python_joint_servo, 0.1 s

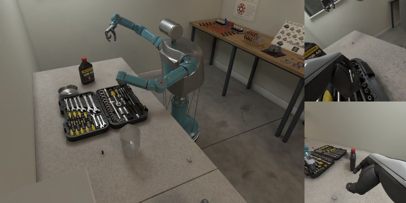R joints 143 76 -100 81 125 -77 18, 520 -393 1141, -5 62 -78, 100 8 0, 21, tips 15 22 124, 15 72 125, 6 44 74. L joints 85 16 -55 59 97 -89 -46, 574 54 889, -23 -5 -97, -2 100 -5, 0, tips 17 -34 106, 19 -55 108, 7 -44 64. Torso joints 193. Base. Camera 1024 1474 1807, -36 -74 -57, -90 43 1
right.servo_j([2.491, 1.335, -1.747, 1.418, 2.184, -1.345, 0.320])
right.gripper.move(0.021)
right.move_thumb(0.015, 0.022, 0.124)
right.move_index(0.015, 0.072, 0.125)
right.move_middle(0.006, 0.044, 0.074)
left.servo_j([1.489, 0.274, -0.952, 1.036, 1.699, -1.561, -0.799])
left.gripper.move(0.000)
left.move_thumb(0.017, -0.034, 0.106)
left.move_index(0.019, -0.055, 0.108)
left.move_middle(0.007, -0.044, 0.064)
torso.move(0.193)
base.move(0.000, 0.000, 0.000)

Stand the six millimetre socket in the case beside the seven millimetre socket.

right.gripper.move(0.020)
right.move_index(0.015, 0.071, 0.125)
left.servo_j([1.489, 0.274, -0.952, 1.037, 1.693, -1.555, -0.805])
left.move_thumb(0.018, -0.037, 0.104)
left.move_index(0.019, -0.052, 0.106)
